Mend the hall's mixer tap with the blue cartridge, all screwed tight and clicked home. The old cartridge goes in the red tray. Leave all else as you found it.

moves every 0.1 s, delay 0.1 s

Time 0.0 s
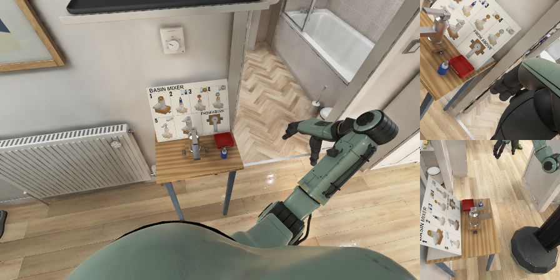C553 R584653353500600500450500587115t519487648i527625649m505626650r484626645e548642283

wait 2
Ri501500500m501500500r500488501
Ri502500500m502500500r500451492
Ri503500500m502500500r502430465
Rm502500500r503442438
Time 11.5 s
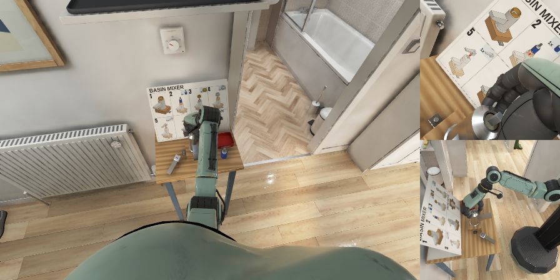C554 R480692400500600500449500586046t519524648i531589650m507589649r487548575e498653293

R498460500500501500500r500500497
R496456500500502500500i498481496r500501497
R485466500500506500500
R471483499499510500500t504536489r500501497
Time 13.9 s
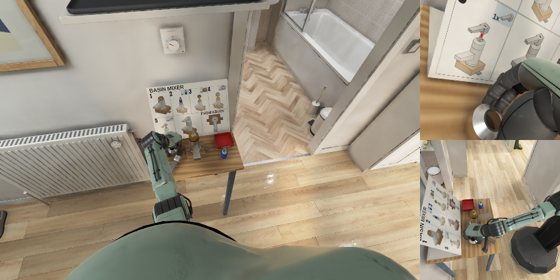C553 R450723399500600500542500591061t519516648i531597650m508596650r487549570e474651291

R500480501i500499500r500499507
R501464501500504500500i500496500r500499506
R503449500500514500500
R505440500500524500500
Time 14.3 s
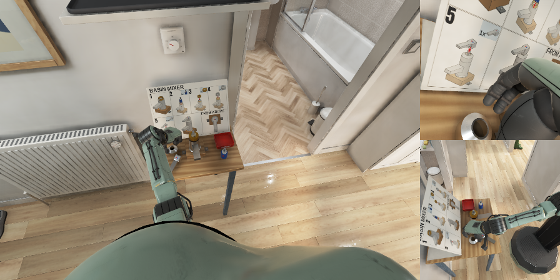C553 R451708399500600501550500587059t519517648i531595650m508595650r487548578e473651291

R510441501499531500500r500500501
R516447501498535499500
R523452502498537499500
R532458502499538499500
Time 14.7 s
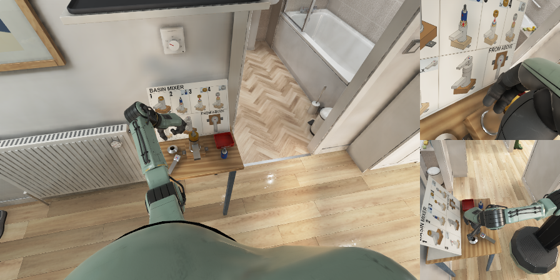C553 R458684399499600501586500551059t519517648i531595650m508595650r487548579e468642302

R542469502499537499500
R546484502499535499500
R542503503499532499500
R532519502499527500500
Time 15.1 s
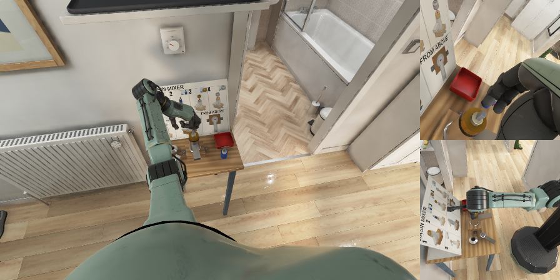C553 R476677401500600501600500500059t519517648i531595650m508595650r487548579e471631315

R517527501499519500500
R505528500500512499500
R500526499500509499500t500502500i500498500m500498500
R500520499500506500500t500505500i500494500m500494500
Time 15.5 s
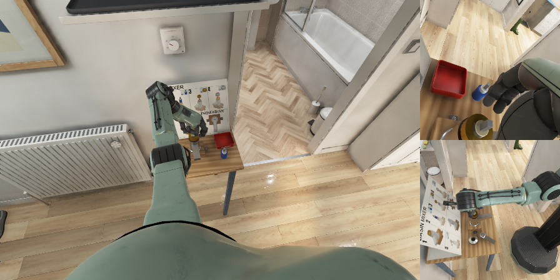C553 R480690401500600500597500477058t519518648i531594650m508595650r487548579e472622321

R501513500t500508500i500491500m500491500
R501506500t500510500m500490500
Rt500509500i500494500m500495500
Rt500499500i500498500m500499500
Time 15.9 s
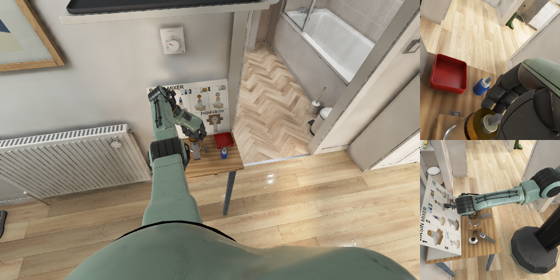C553 R480693401500600500597500475043t519524649i531586650m508586650r487548579e472621322

Rt501513497i499492498m499493497r500500498
Rt503527493i498485496m499486495r500500496
Rt504536489i498482495m499483494
R500500500500498500500r500500496
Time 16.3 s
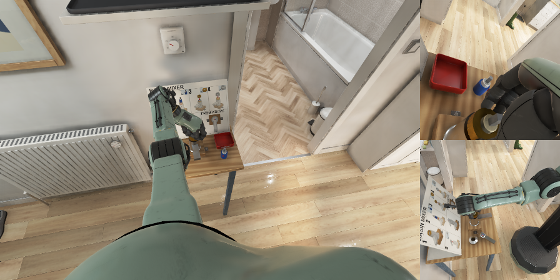C554 R480693401500600500597500476040t519525648i531585650m508585649r487548576e472621322

R500500500500491500500t504536489i498481495m500482494r500500497
R500500500500483500500r500500497
R500500500500477500500t503536489r500501497
R500500500500474500500
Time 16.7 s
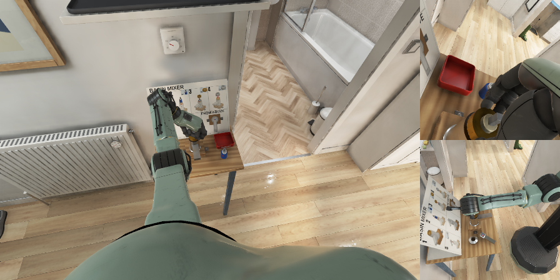C553 R480693401500600499600500498040t520526648i532584650m508584650r487549572e474632315

R500500500500473500500t503534489m499483494r500501497
R500500500501473500500t503533490i497482495m499484494r500501497
R500500500501470500500t501517496i498491498m500492497r500500499
R500500500500465500500t500500501i501500500m501500500r500499502
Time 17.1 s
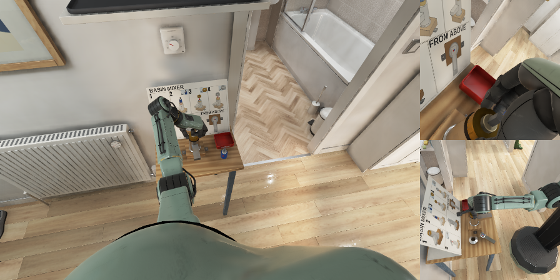C553 R480693401500600499591500541040t520525648i531585650m508585650r487550569e478645302

R500500500500463500500t500499500i501500500
R500500500501463500500i500501500m500501500
R500500500501464500500
R500500500500466500500
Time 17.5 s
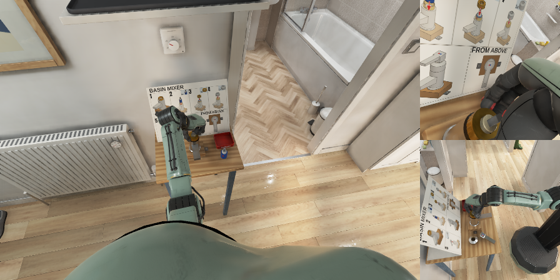C553 R480693401501600500555500584045t520523649i532587650m508587650r487549571e485654291

R500501500500467501500t500506499i499497499m500497499r500500508
R500501500500467501500t500513498i499493499m500494498r500500506
R501500500500468501500t500520496i498490498m500490497r500501501
R501500500500468501500t501524495i498488498m500488497r500500497
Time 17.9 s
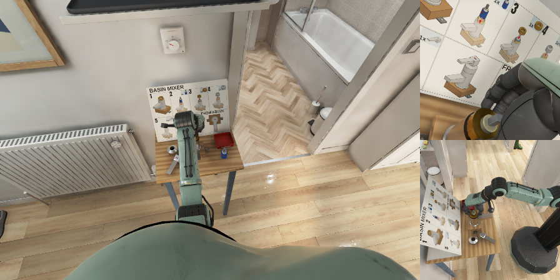C553 R480693401501600500508500600042t520525648i531586650m508586649r487549576e491656288

R500500500500468501500t500522495m500489497r500500497
R501500501500468501500t500520496i499490498m500491497r500500497
R501500501499468501500t500517497i499492498m500492498r500501497
R501500501499468501500t500513498i499494499m500494499r500501497
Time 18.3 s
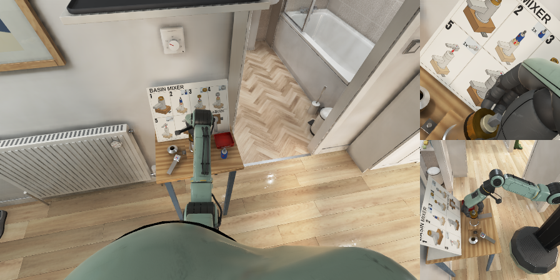C553 R480693401501600500459500591042t520525649i531585650m508585650r487549572e496654292

R501501500499467501500t499511498i499495499m500495499r500501497
R501500500499466501500t499510498i499496499m500496499r500501497
R501500501499466501500t499508499i500497499m500497499
R501500501499468500500t499504500i500498500m500498500r499500500
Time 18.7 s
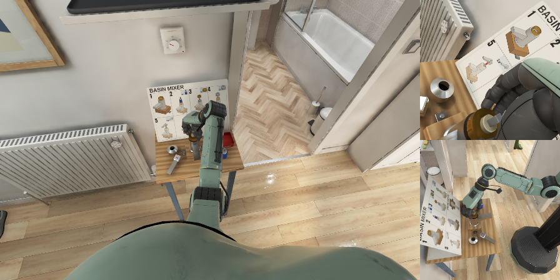C553 R480693401501600500423500564043t520524649i531586650m508586650r487551569e500649299

R500500501499472500500t499500500i500499500m500499500r500499502
R500500500499488501500t500499500i499500500m500501500
R500501500499509501500
R500501499499524500500t500500499i500501500m500502500
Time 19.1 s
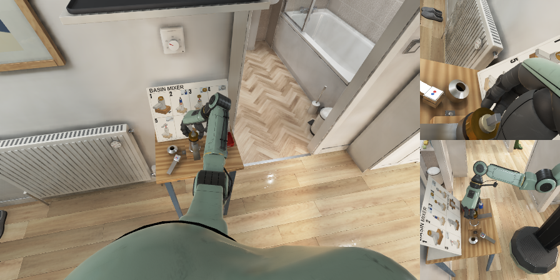C554 R480693401500600500411500545046t520522649i531587650m508587650r486550570e502643306

R500500498500532500500t500499500i500501500m500502500
R500500499500536500500t500496500i500506500m500505500r500500501
R499500500500536500500t500497500i500506500r500499505
R499500500500534500500t499499500i500504500r500499506
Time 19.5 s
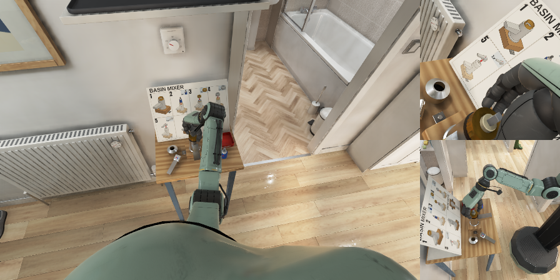C553 R481693401500600500445500583053t520519649i531592650m508591650r487549572e498652295

R499501500500533499500i499500500r500499506
R500501500500532499500i500499500r500500504
R500500499500532499500i500499500r500500503
R499500499500532499500
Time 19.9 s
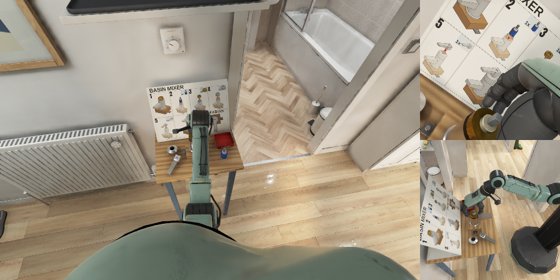C553 R481693401500600500492500600054t519520649i531592650m508592650r487549579e493656288

R499501500500532499500
R499501501500532499500
R499500500500532499500
R499500500500533499500
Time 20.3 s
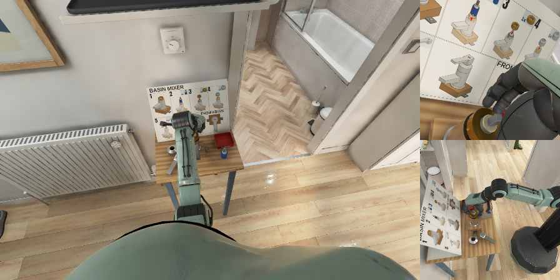C553 R481693401499600500540500592054t519520649i531592650m508592650r487549579e487655289

R499500500499535499500
R499500500499536499500
R500501500499536499500
R500500500499536499500
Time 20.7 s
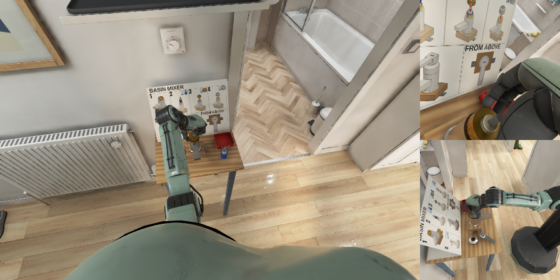C553 R481693401500600501582500558054t519520649i531592650m508592650r487549579e480649297

R500499500499536500500
R499499500499535500500t500503500i500497500m500497500
R500499500499531499500t500505500i500495500m500494500
R500499500499520499500t500505500i500494500
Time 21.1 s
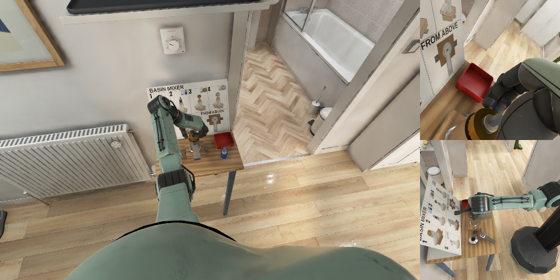C553 R481693401500600501600500509048t519522649i531589650m508589650r487549579e475636311

R500499500499499500500t500499500
R500499499499481500500t501509498i499496499m500496498r500500499
R500500499499470500500t502522495i499491497m499490496r500500497
R500500499500465500500t502532492i498486497m499486495r500500496
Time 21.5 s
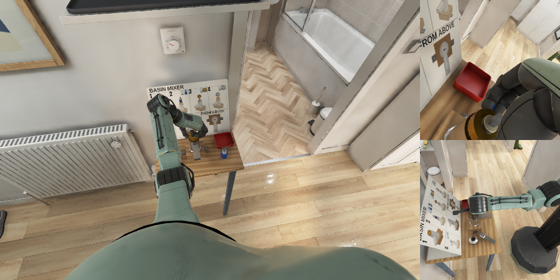C553 R480693401500600499596500529042t520525648i530585649m508586649r487549578e476641306

R500499500501464500500t501528493i499487497m500487496
R501499500501464500500i499486497m500486496r500500497
R501499500500464500500t501524494i499488497m500488496r500500497
R501499500500464500500t500519496i499491499m500491498r500500497
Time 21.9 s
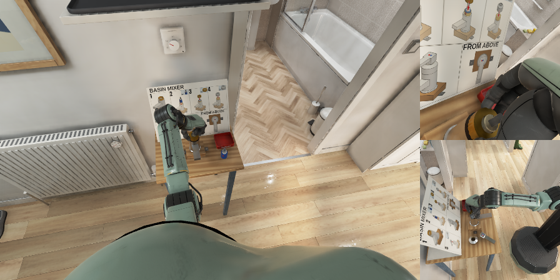C553 R480693401501600499566500575041t520526648i531585650m508586649r487549574e483652293

R501499500501465501500t500515497i499493499m500493498r500501497
R501500500501467501500t499513498i499495499m500494499r500501497
R501500500500467501500t499510498i499496499m500495499r500501497
R501500500500467500500t499508499i499497499m500496499r500501497
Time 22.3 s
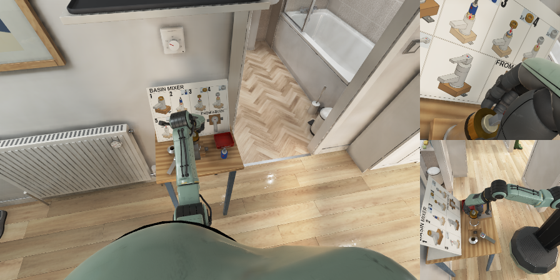C553 R480693401501600499519500598042t520525649i531586650m508586650r487550570e490656288

R501500501500467501500t498507499r500501498
R501500501500468501500r500502499
R501500500500468501500t498510498i500496499
R501500500500467501500t499512498i500495500m500495499
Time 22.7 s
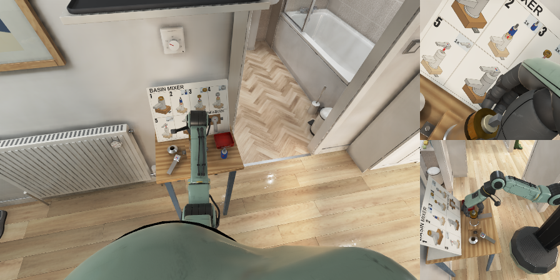C553 R480693401501600500470500595042t520525649i531586650m508586650r486552568e495655290

R501500501500467501500t499513497i500494499m500494498
R501500501499466501500i499494499
R501500501499465501500t499512498i499495499
R501500501499465501500
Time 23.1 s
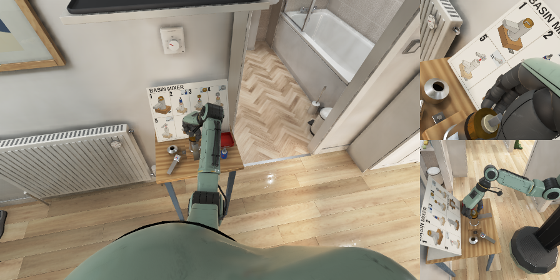C553 R480693401501600500426500568042t520525648i531585650m508586649r486552568e500649299

R501499501499465501500t499513498i499494499
R501499501499465500500t499509498i499496499m500496499
R501499501500469500500t500503500i500499500m500499500
R501499501500478501500t500499500i500501500m500501500
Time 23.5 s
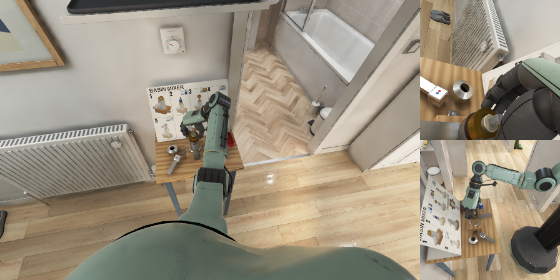C553 R480693401501600501403501523043t520524648i531586650m508586650r486552568e503637313

R500499501499498501500
R500500500499517500500t499499500m500501500
R500500499500529500500i500501500m500501500
R500500499500534500500t500497500i500503500m500504500
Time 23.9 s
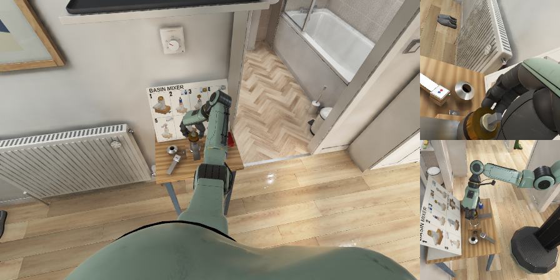C554 R480693401500600500408500540046t520522649i531588650m508587650r486552568e502641308

R500500499500536500500t500496500i500504500
R500500500500535500500t500497500i500504500m500503500r500499502
R499501500500534500500t500499500m500502500r500498506
R499501500500534499500r500497508
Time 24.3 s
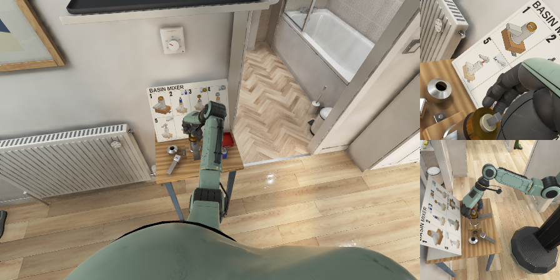C553 R481693401500600499442500581053t520519649i531592650m508591650r487551570e499652295

R499500499500534499500t500501500r500498508
R499500500501533499500r500499505
R499501500501532499500r500500503
R499500500500531499500r500500502
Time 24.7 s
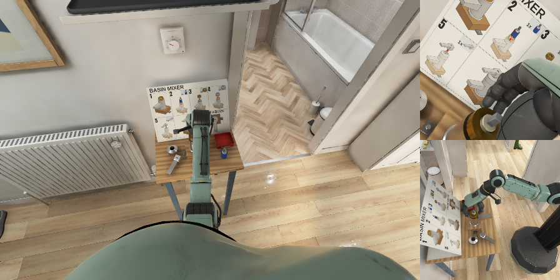C553 R481693401500600500489500599053t520520649i531592650m508592650r487549578e493656288

R499501500500532500500
R499501500500533499500
R499500500499533499500
R499500500499533499500
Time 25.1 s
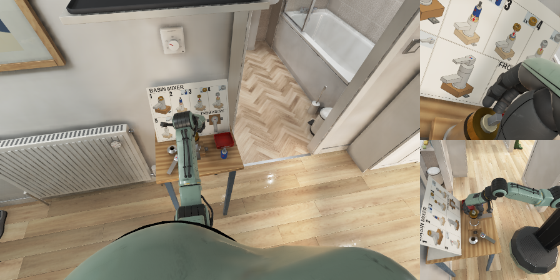C553 R480693401499600500538500592053t520520649i531592650m508592650r487549580e488655289

R500501500500535499500
R500500501500536499500
R499500500499536499500
R499500500499536499500
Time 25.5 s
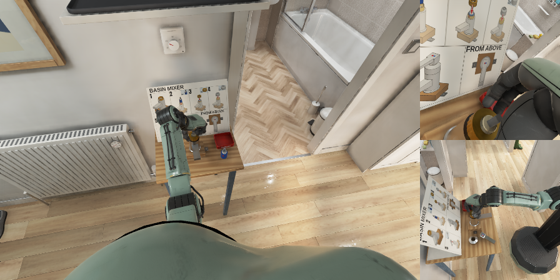C553 R480693401499600501580500559053t520520649i531592650m508592650r487549580e481649297

R499500500499536499500
R499499500499535499500t500502500i500498500m500499500
R500499500499531499500t500505500i500495500m500495500
R500499500498525500500i500495500
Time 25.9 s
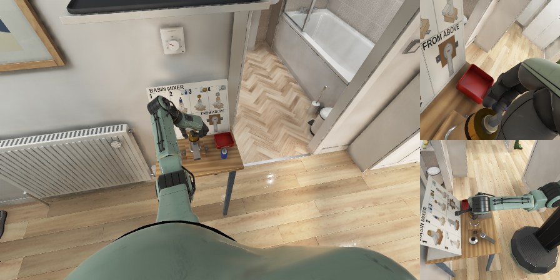C554 R481693401500600501599500511049t520522649i531590650m508590650r487549580e475637310

R500499500499514500500t500499500i500495500m500495500
R500499500t501507499i499497499m500498499r500500499
Rt502521495i499492498m500493497r500500497
R500500499499500500500t503534491i498486497m500487496r500500496
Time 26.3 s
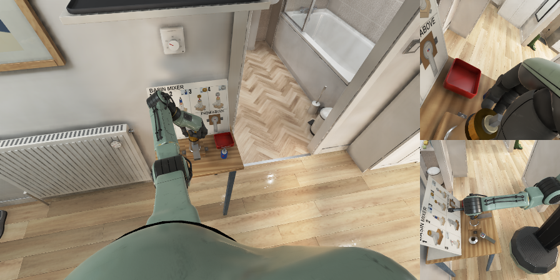C553 R480693401500600500600500499043t520525648i531586649m508587649r487549578e474632314

Rt503533491i498485497m499486496
R501499499t502533491i498484497m499484496r500500497
R501499499500498500500t501527493i499486497m500486496r500500497
R501499499500489500500t501523495i499489498m500490497r500500497
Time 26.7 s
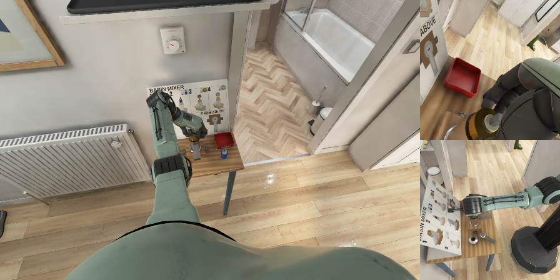C554 R480693401501600500600499500041t520526649i531585650m508586649r487549574e474632314

R500500499500479500500t500517496i499493498m500493498r500501497
R500500499500471500500t499512498i499495499m500495499r500501497
R501500499500466500500t499509498i499497499m500497499r500501497
R501500499500464500500t499507499m500497499r500501497
